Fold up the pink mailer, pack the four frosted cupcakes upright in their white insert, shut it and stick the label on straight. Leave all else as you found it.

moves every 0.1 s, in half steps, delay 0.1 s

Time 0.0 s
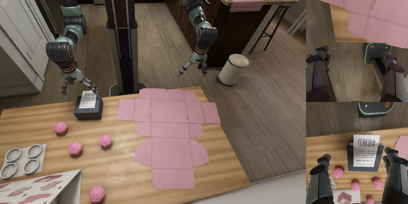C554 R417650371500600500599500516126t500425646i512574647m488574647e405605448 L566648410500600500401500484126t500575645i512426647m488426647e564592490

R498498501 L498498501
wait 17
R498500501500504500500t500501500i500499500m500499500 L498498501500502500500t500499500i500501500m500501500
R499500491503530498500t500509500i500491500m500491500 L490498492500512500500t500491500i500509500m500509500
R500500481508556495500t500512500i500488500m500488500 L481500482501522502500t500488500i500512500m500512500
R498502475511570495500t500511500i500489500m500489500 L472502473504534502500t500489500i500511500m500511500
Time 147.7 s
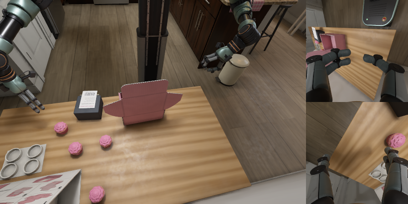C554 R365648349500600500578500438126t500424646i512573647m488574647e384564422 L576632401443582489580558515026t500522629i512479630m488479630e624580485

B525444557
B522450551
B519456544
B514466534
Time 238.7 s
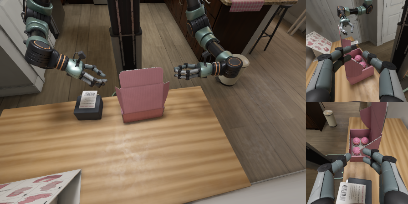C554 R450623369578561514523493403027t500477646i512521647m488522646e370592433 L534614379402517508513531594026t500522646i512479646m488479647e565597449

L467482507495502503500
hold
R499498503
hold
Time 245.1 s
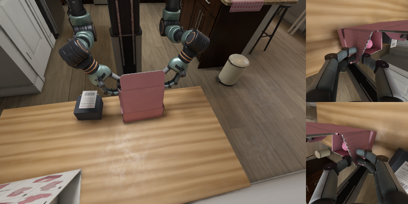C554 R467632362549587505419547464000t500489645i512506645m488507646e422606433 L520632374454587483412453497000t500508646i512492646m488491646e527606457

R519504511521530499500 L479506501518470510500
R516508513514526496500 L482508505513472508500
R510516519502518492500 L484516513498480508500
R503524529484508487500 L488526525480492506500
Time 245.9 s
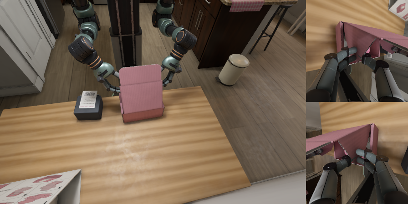C554 R468640370557579480419551471000t500489645i512506645m488506646e420602458 L515640381457579457415449491000t500509646i512492645m488492646e518603481

R496534519468488488500 L497534521466510496500
R497532517472490490500 L499530517471510495500i500518492m500518491
R498522511481492493500 L500522512480508499500
R501512504492494496500 L501512504
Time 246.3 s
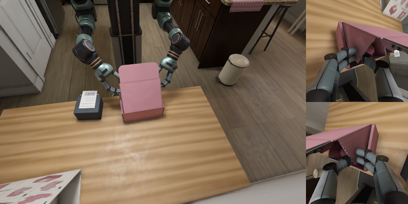C554 R466646373562571467423547457001t500488646i512506645m488506646e415598470 L515646384459571443412454506000t500509646i512492645m488492646e518599494

Rt500527484m500484493 L500504500498504504500
hold
hold
Lt500485493i500509497m500509496
Lt500501500i500501500m500501500
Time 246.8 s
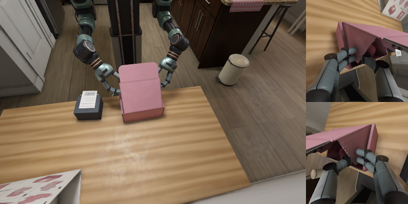C554 R466646373562571466423546456001t500488646i512506645m488506646e414598470 L515646385459571443411454506000t500510646i512492645m488492646e518599494

Lt500501500i500499500m500498500
Lt500502499i500497500m500497500
Lt500502499i500495500m500496500
Lt500508499i500490501m500491500
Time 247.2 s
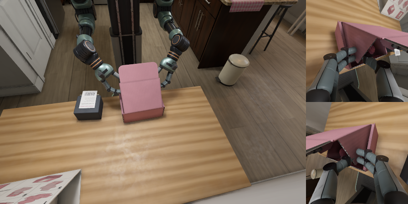C554 R467646373562571466423547456001t500488645i512506646m488506646e414598470 L515646385457570443412452507007t500513646i512490645m488489646e520599494

Lt500512499i500485501m500486500
Li500488501
Rt500527483i500485493m500484492 Li500496501m500495501
Lt500501500m500500501
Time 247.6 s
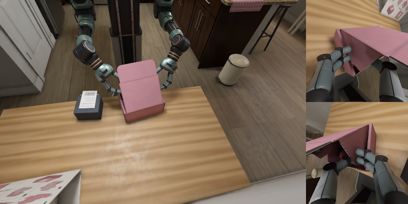C554 R467646373563570467424547455000t500489645i512505646m488506646e414598469 L515646384457570443413452508030t500524645i512477646m488477646e520599494

Lt500498500
Lm500502500
L499494503
L501486509
L503478515
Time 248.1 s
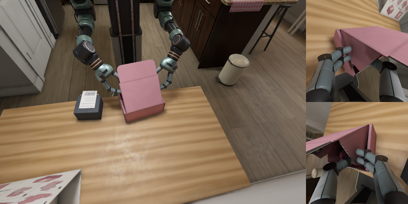C554 R467646373563570467424547455000t500489645i512505646m488506646e414598469 L515645385457570443413452508027t500522645i512479647m488479647e520599495

L505474518
L514474522496504501500
L528472525487514502500
L538474525476526499500t500497499
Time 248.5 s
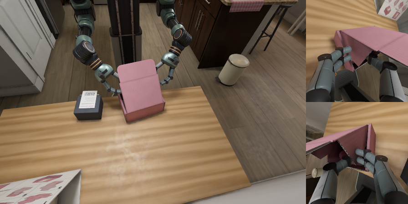C554 R467646373563570468424547455000t500489645i512505646m488506646e414598469 L517640389455569443413452511030t500526646i512479647m488479647e524598499

Ri500487494 L546476523463538498500t500494499
Ri500490496 L544478519455546496500t500491498
L527478509449550495500t500496499
L511478498449550495500t500500499
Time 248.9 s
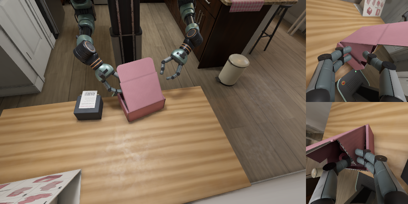C554 R467646373563571468424547455000t500489645i512504645m488506646e414598469 L525635393439553441421462548025t500521645i512479647m488479647e554590505

Ri500488494 L503478493450552497500t500501500
L503478493450554500500
L504478492448554501500
L503478493448552501500
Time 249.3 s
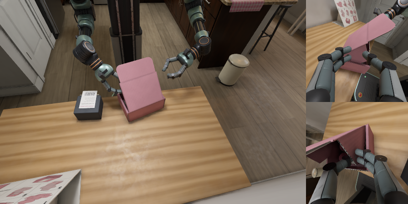C554 R467646373563570468424547455000t500489645i512504645m488506646e413598469 L526629392416531455451493587026t500522645i512479647m488479647e565592495

L501476494447552496500
L498474494448550491500
L491472494446550487500
L483470492447550489500
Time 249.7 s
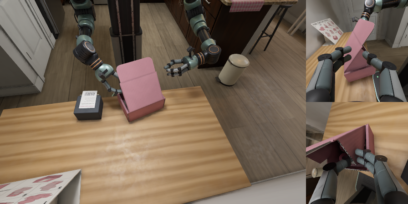C554 R467646373563570468424547455000t500489645i512504645m488506646e413598469 L526625391406523476482526595026t500522645i512479647m488479647e565596484

L473468489451552494500
L466472489458546499500
Rt500528482i500489495 L462482489476530499500
L461488492488514500500
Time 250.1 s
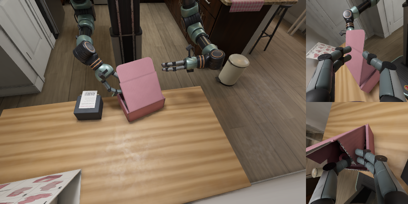C554 R467646373563571468424547455000t500489645i512504645m488506646e413598469 L520619390402521502514556581026t500522645i512479647m488479647e559601467

L465494494
L470496494500502500500
L472498494
L478498495
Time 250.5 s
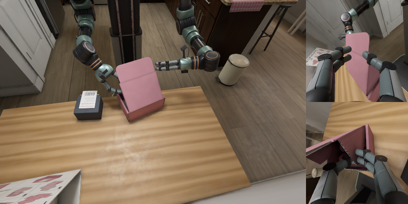C554 R467646373563570468424547455000t500489645i512504645m488507646e413598469 L513618388402521505517559579026t500522645i512479647m488479647e552603462

L487498499
hold
hold
L509500511500496500500
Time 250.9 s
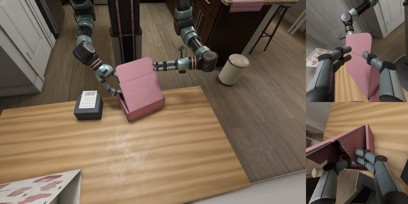C554 R467646373563570468424547455000t500489645i512504645m488507646e413598469 L511618388402521505517558579026t500522645i512479647m488479647e550604462

L519500521498492501500
L518500538497482499500
L508498549498474497500
L492498558496468498500
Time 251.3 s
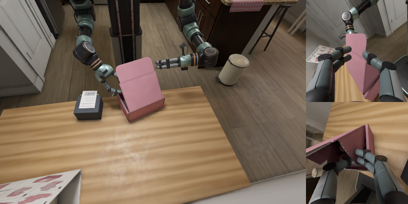C554 R467646373563570468424547455000t500489645i512504645m488507646e413598469 L515618394403522493508559580026t500522645i512479647m488479647e557601476

L480498554496468501500
L470500534498480501500
L468500509500492500500
L470500494
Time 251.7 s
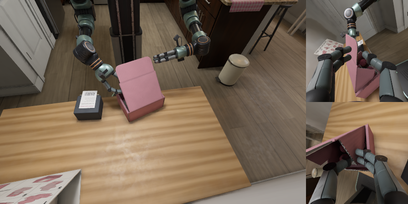C554 R467646373563570468424547455000t500490644i512504645m488507646e413598469 L511618402405522478496561579026t500522645i512479647m488479647e558596492

L472500487
L478500488
L482500490
L488498493
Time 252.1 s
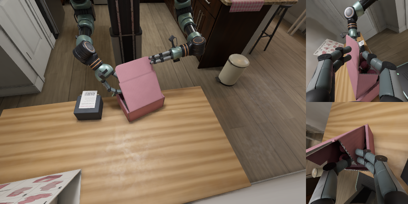C554 R467646373563570468424547455000t500490644i512504645m488507646e413598469 L505618399405522477495561579026t500522645i512479647m488479647e549599490

hold
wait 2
L497500502t500496500i500505500m500505500
L495500503500498500500
L494498506501496502500t500495500i500505500m500505500
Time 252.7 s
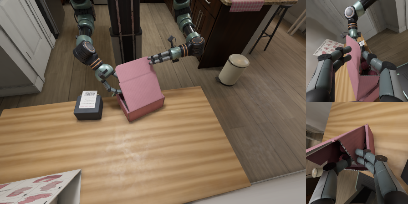C554 R467646373563570468424547455000t500490644i512504645m488507646e413598469 L504618399405522477495561579022t500520645i512481647m488481647e548599491

L494498506t500496500i500506500m500506500
Lt500496500i500505500m500506500
Ri500489496 Lt500496500i500506500m500506500
Lt500496500i500506500m500506500
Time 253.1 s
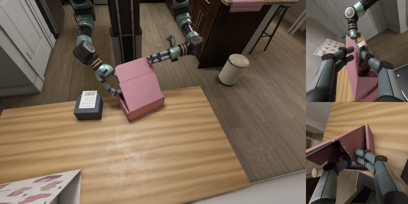C554 R467646373563570468424547455000t500490644i512504645m488507646e413598469 L503618400405522476494560580012t500516645i512486647m488486647e547599492

Lt500496500i500506500m500506500
L503500493500502500500t500501500i500506500m500506500
L507498488500506500500t500498499i500502499m500502499
R501500497 L511498481500512500500t500488495i500508496m500508496
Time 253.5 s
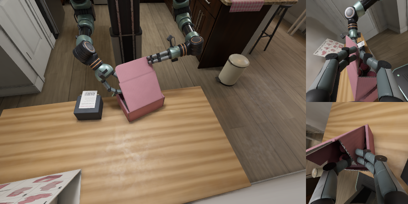C554 R467646373563570468424547455000t500490645i512504646m488507646e413598469 L504618399405522477494560580003t500513646i512493647m488493647e548599491

R501500494 L514500474500516500500t500478489i500514492m500514492
R500502493 L515500469500518500500t500475486i500518490m500518490
R501502494 L515500464500518500500
R501500494 L512500468501518497500t500476487
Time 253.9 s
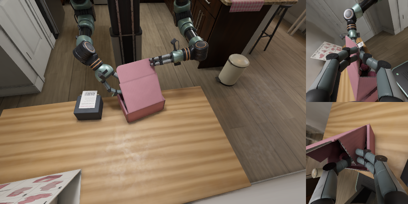C554 R467646372563570467424547455000t500489645i512505646m488506646e413599468 L507618395403521487502560580000t500511645i512495645m488495645e549602480

R502500496 L511500469501516497500
L509500473500514500500
R500502500 L506502477500512500500
R500502500 L502502484501508497500
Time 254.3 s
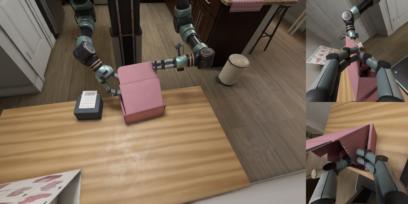C554 R467646371563570467424547455000t500489645i512506646m488506646e414599467 L510618388402521499512560579000t500511645i512495645m488496645e549604465

L500500488501506497500
hold
L497502495
hold
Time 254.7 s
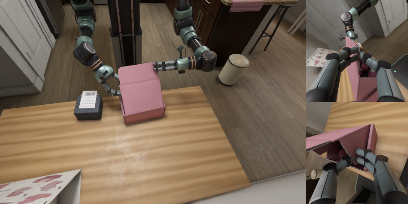C554 R467646370562571466423547456000t500489645i512506646m488506646e414599467 L510618386402521503516560578000t500511645i512495645m488496645e549604462

hold
Rt500516492i500493498m500492497
Rt500501500i500499500m500499500
Rt500499500i500501500m500502500
Rt500498500i500503500m500503500
Rt500497499i500504500m500504500
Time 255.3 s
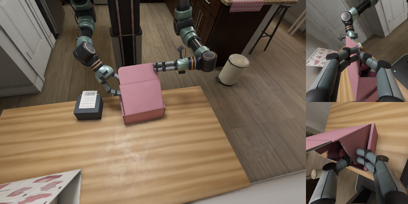C554 R467646370563570467424547456003t500487646i512507646m488507646e414599467 L511618386402522503516560578000t500511645i512495645m488496645e549604461

Rt500492499i500511500m500510500
Rt500483499i500520500m500518500
Rt500477500i500532499m500519500
Rt500474500i500530500m500528500
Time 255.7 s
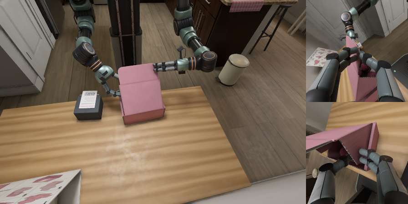C554 R467646371564570468425548455020t500479645i512517646m488516646e413600467 L510618386402522503516560578000t500510645i512495645m488495645e549604461

Rt500476500i500525500m500531499
Rt500485500i500514501m500522500
Rt500493500i500506501m500511500
Rm500502500
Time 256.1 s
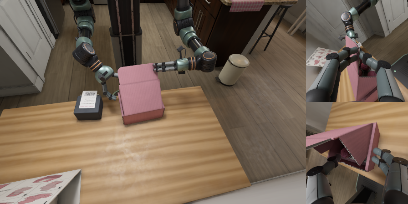C554 R468646371564570468425548455080t500451645i512548646m488548646e413600467 L510618386402522503516560578000t500510645i512495645m488495645e549604461

hold
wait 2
R498494504
R494486509
R488478515
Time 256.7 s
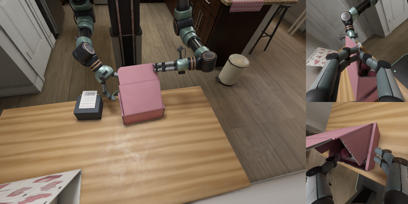C554 R467646371564570468425548455083t500449645i512550647m488550646e413599467 L510618386402522503516560578000t500510645i512495645m488495645e549604461

R484474515
R477472513497496499500
R465472509496492501500
R452470503492484498500 L496500505493500497500
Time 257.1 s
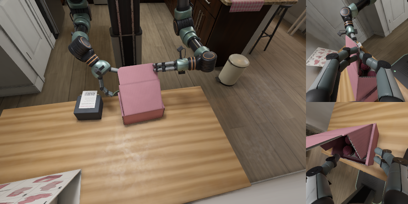C554 R463640374564570468425547453083t500449645i512550647m488550646e408598469 L510618386402522503516560578000t500510645i512495645m488495645e548604461

R442470500486474497500 L494504513481498493500
R448472498480464499500 L493506519473498489500
R471474500477458501500 L493508519468500488500
R494476499475458502500 L495510515465502487500
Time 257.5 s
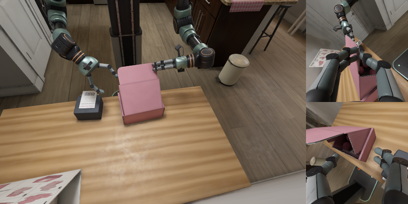C554 R453634374571566477441539430084t500449645i512550647m488550646e376592458 L509620389404528497519572567000t500510645i512495645m488495645e549604468

R503478498475456502500 L499514513467502486500
R505480497475454502500 L499516513467502486500t500475486i500517492m500516492
R502484496474454500500 L496516512467502486500
R503486493476454499500 L497516509466502484500
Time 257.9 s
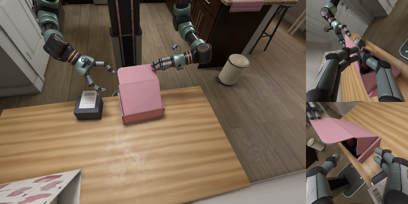C554 R454630373576564488464525410084t500449645i512550647m488550646e373591452 L509623391406534491526583549000t500511645i512494645m488497645e548604473

R506488491477456498500 L497514509466502484500
R510488489477456498500 L497516509464502485500t500474485i500518491m500513493
R512492490477454498500 L498518508464500485500
R513494487476452496500 L500518507466500484500
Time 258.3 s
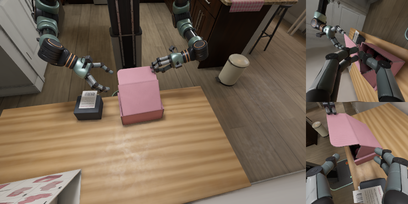C554 R455628371578562502496508400084t500449645i512550647m488550646e375595443 L508627392410540483535590527000t500511645i512494645m488497645e547603479

R516496485477452494500 L499518506466500484500
R515496486482462495500 L498518504466500484500
L498518501466498484500
L498518501466498484500
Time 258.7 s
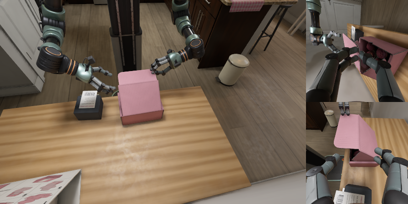C554 R458627368577561517527493404084t500449645i512550647m488550646e386600432 L508631393414543471544590501000t500512645i512494645m488497645e545601488

R498498504500500500500 L497518502465498483500
L498518501466498481500
L500518500465498483500
R500500500 L502516496466498484500
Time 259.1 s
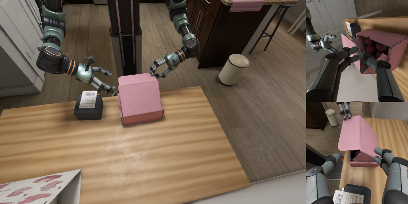C554 R458627369577561517527493404084t500449645i512550647m488550646e386600432 L508635392419543461553583482000t500512646i512494645m488497645e543600492

L501518494466496484500t500473483i500518492m500512494
L501518494466496484500
L501516494466496484500
L502512496474496486500
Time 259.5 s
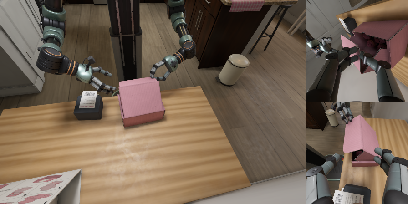C554 R458627368577561517527493404084t500449645i512550647m488550646e386600432 L509639391423539449560571463000t500512646i512494646m488497645e540599496

L502506499486496490500
L500500500495498496500
hold
hold
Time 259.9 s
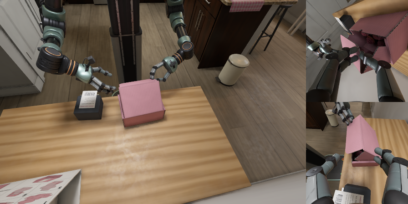C554 R458627368577561517527493404084t500449645i512550647m488550646e386600432 L509640390425536445563565457000t500512646i512494646m488497645e538598498

R513498506497500499500
R531500511494500499500 L501500502
R548500514493500500500
R559500517492500498500
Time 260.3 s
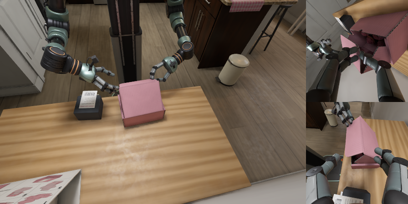C554 R464627370578561515527490404084t500449645i512550647m488550646e393603435 L509640390425536445563565457000t500512646i512494646m488497645e538598497

R563500519492500498500
R563502519493500497500
R552506514494498499500 Lt500472483m500512495
R539510508
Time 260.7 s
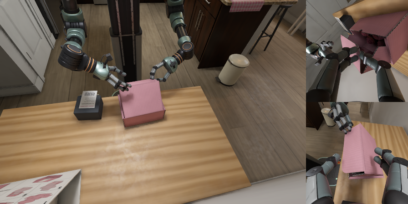C554 R476628373579561512526485405084t500449645i512550647m488550646e407605440 L509640390425536445563565457000t500512646i512494646m488497645e538598497

R527514504
R516520502
R512524500
R508522497
